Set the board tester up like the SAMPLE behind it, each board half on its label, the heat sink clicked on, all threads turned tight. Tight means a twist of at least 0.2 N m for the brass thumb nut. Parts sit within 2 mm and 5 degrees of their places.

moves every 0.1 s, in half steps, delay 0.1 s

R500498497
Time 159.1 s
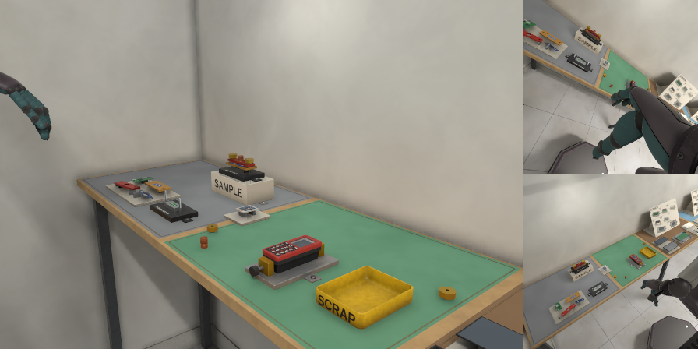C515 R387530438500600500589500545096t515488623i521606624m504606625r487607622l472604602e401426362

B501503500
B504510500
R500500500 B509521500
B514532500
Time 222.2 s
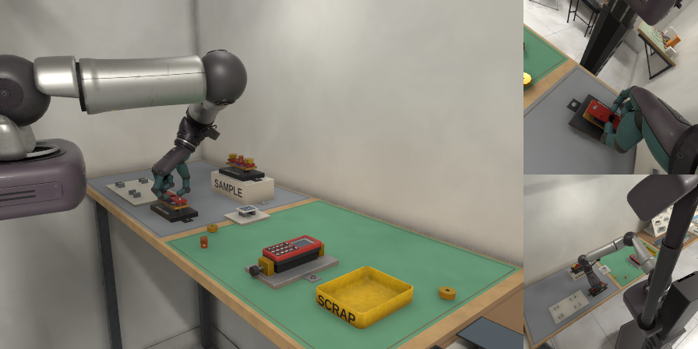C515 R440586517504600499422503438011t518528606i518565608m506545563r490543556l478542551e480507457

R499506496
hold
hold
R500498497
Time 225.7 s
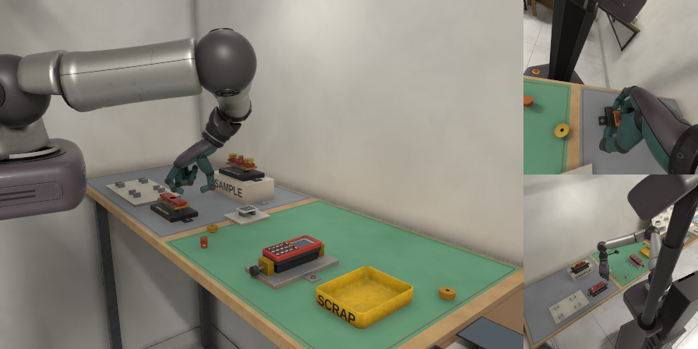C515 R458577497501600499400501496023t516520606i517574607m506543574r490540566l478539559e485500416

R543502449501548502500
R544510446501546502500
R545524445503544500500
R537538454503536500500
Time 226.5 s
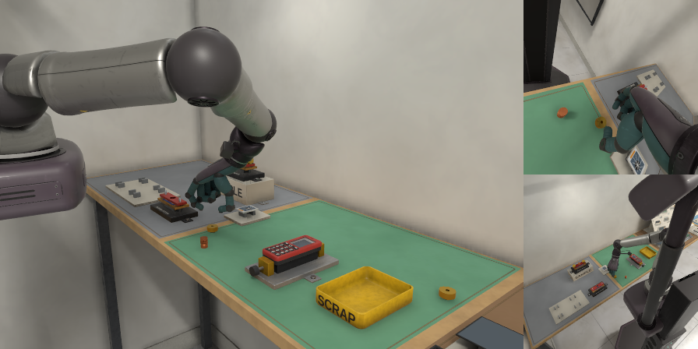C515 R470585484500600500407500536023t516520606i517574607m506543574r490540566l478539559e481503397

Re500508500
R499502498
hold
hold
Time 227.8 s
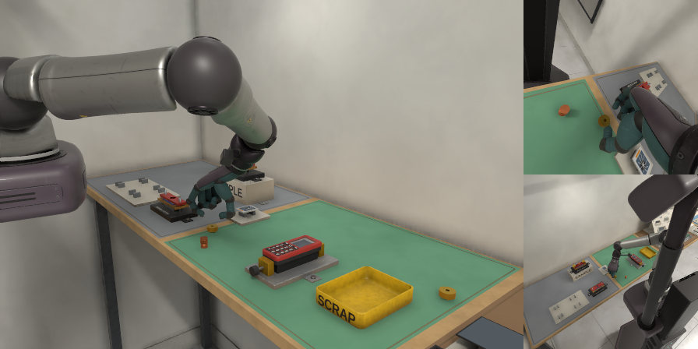C515 R469588484500600500407500536023t516520606i517574607m506543574r490540566l478539559e481505397

R497540505
R497534503
R497524500
R497512500
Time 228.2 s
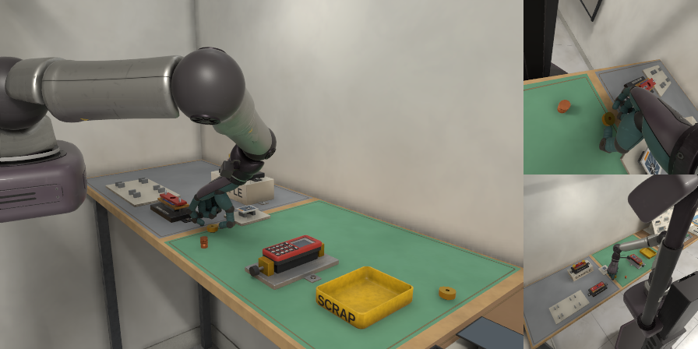C515 R469594485500600500407500536023t516520606i517574607m506543574r490540566l478539559e482508399

hold
hold
hold
Rt501505500i500495500
hold
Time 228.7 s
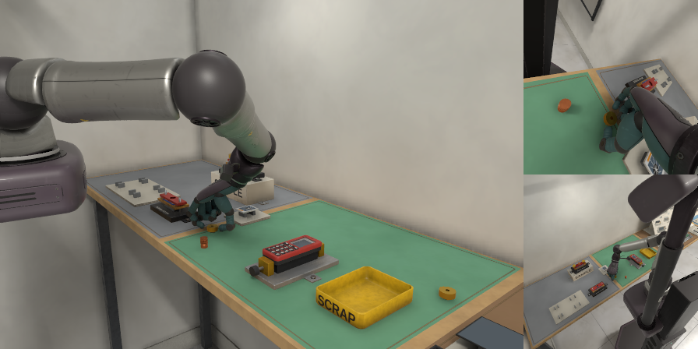C515 R469595485500600500407500536022t516521606i517572607m506543574r490540566l478539559e482509399

Ri501495500
Rt500502500i500495500
Ri500495500
Rt500502500i500495500
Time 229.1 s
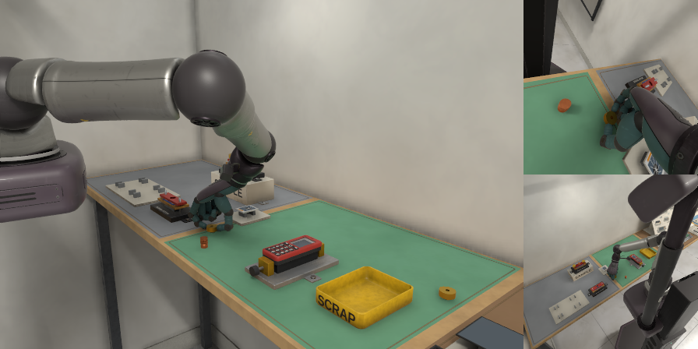C515 R469595485500600500407500536014t517526606i517566608m506543574r490540566l478539559e482509399

Rt500503500i500495500
Rt500499500i500499500
Rt500502499i500498499m500500499r500500499
Rt501505498i501495497m500500497r500500497l501500497
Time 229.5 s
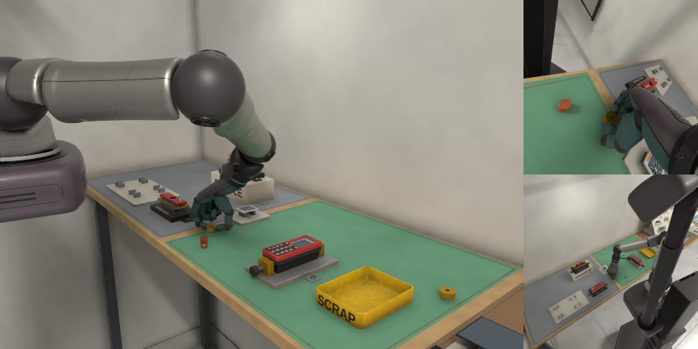C515 R469595485500600500407500536013t517526606i518564608m506543574r490540566l478539559e482509399

Rt501508497i501493496
Rm500500497r500500497
Rt500507498i501491497m500500497r500500497l501500498
Rm500500497l501501498
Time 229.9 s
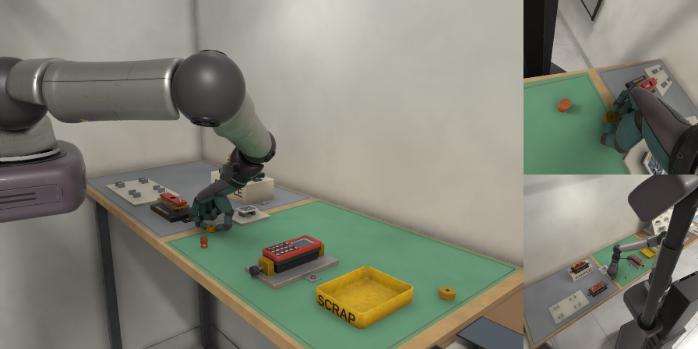C515 R469595485500600500407500536010t518528606i518564608m506543570r490540562l479539556e482509399

Rt500507497m500500497r500500497l500500498
Rm500500497l500500498
Ri502491496m500500497r500501497l500500498
R499492498
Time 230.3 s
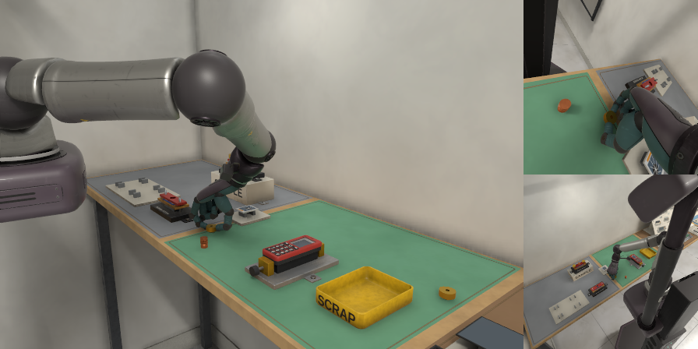C515 R469595485500600500407500536010t518528607i518564608m506544566r490540559l479540553e482509399

R499480498m500501498r500501498l500501498
R497456500500498500500
R497430503500492500500e497464497
R485412516500484500500m500501499r500501499l500501499e502458514
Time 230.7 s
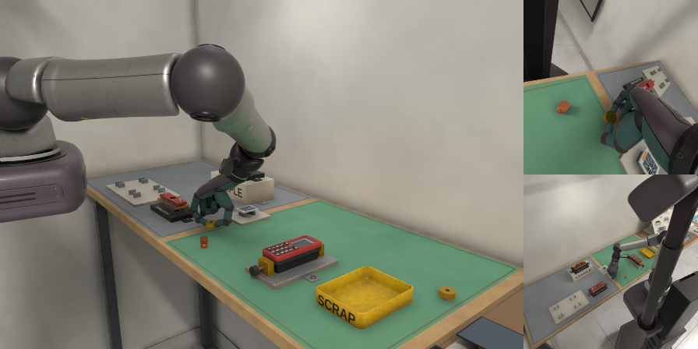C515 R469589485500600500406500534011t518528607i518564608m506544564r490541557l478541552e482505399

R463410537500474500500e509460537
R440428562500466500500e517470575
R422456584500460500500r499502499e522488602
R413480592500462500500e521500619
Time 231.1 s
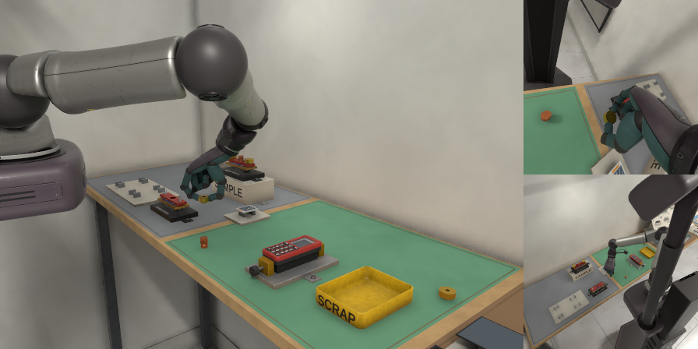C515 R463577492500600500402500521011t518528607i518564608m506545563r490542556l478542551e483500404

R413494592500466500500e517512623
R423502580500474500500
R439510561
R460514540
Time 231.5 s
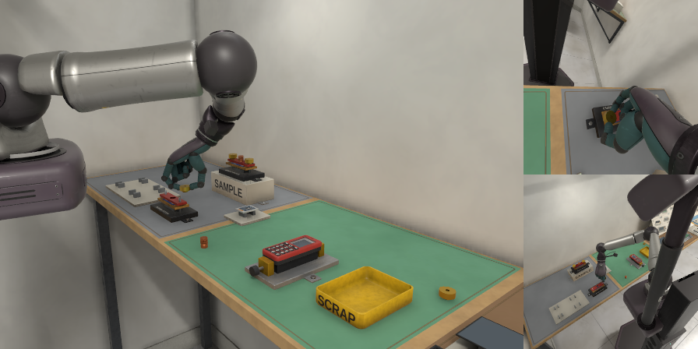C515 R448577507500600500400500501011t518528607i518564608m506545563r490543556l478542551e485501427

R479514518
R492510507
hold
hold
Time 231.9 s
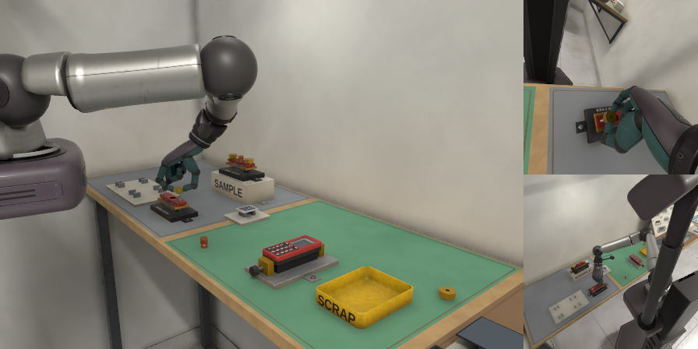C515 R446579510500600500400500501011t518528607i518564608m506545563r490543556l478542551e485502430

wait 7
R499500496
R499504496
R499508496
R500510497
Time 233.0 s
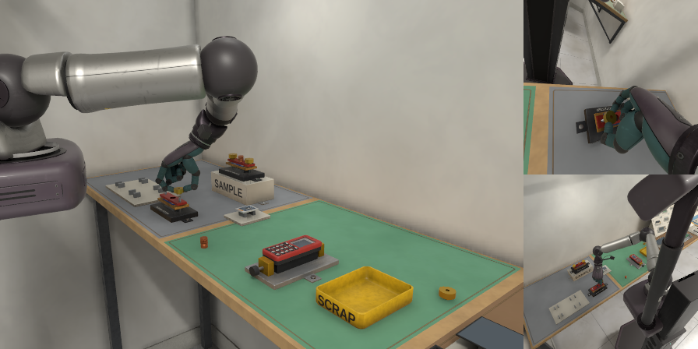C515 R446579510500600500400500501011t518528607i518564608m506545563r490543556l478542551e485503430

R500508497
R500508497
R499508498
R499508498
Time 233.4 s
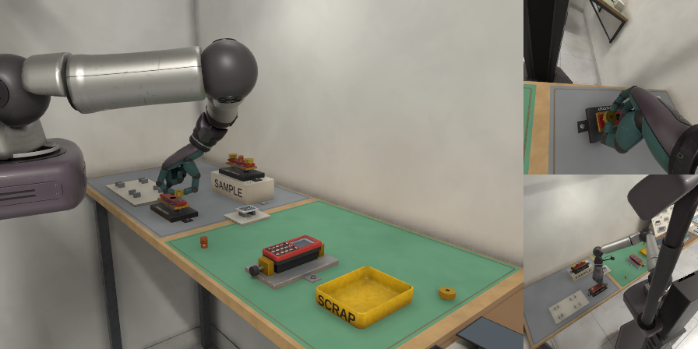C515 R446581510500600500400500501011t518528607i518564608m506545563r490543556l478542551e486504430

R499506498
R499506498
R499506498
R499506498
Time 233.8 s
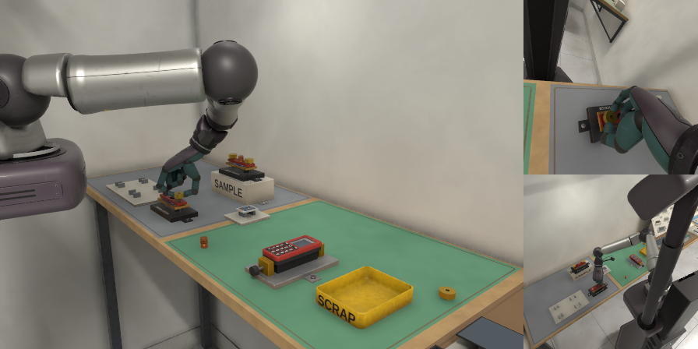C515 R446582510500600500400500501011t518528607i518564608m506545563r490543556l478542551e486504430

R499504498
R499504498
R497504497
R497508497
R499498498
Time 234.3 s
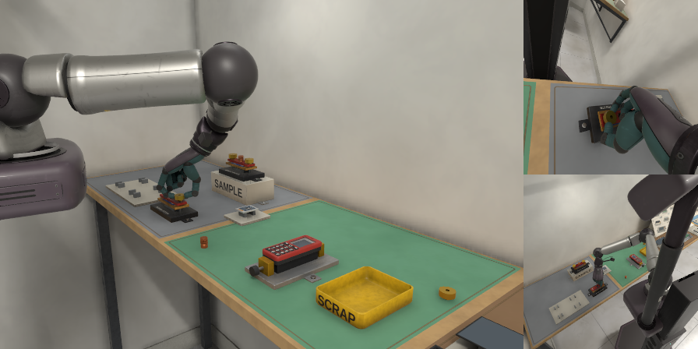C515 R446583510500600500400500501011t518528607i518564608m506545563r490543556l478542551e486505430

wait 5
R499500498500510500500
R499500498500524500500
R499500498500548500500i501490495
R500500497500568500500
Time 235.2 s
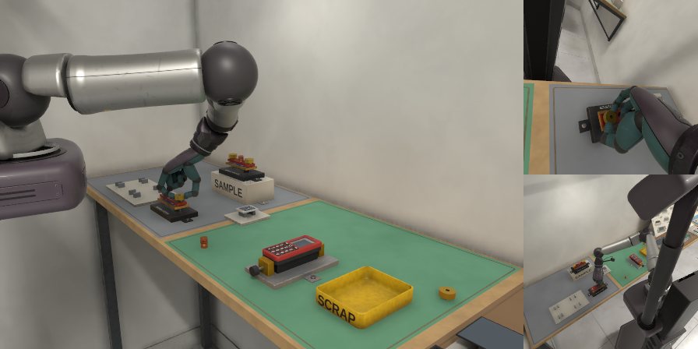C515 R446583510500600500400500509011t517528607i518564608m506545563r490543556l478542551e486504428

R500500497500594500500e493460424
R503500497500614500500
R502500496500622500500e478406445
R502500496502620499500
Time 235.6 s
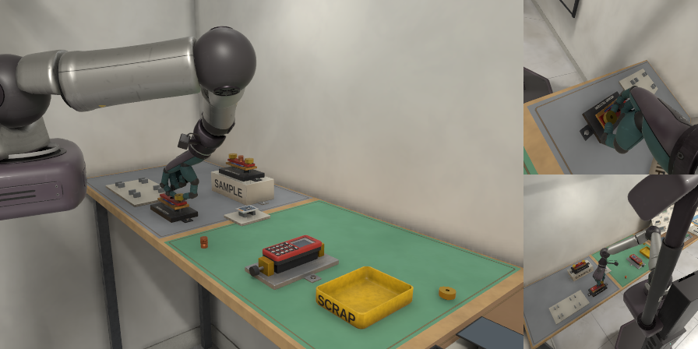C515 R446584510500600499419501558011t517528607i518564608m506545563r490543556l478542551e484494416

R500502494502608499500
R498502494500594500500
R495502494501584502500e384304675
R496500495501580502500
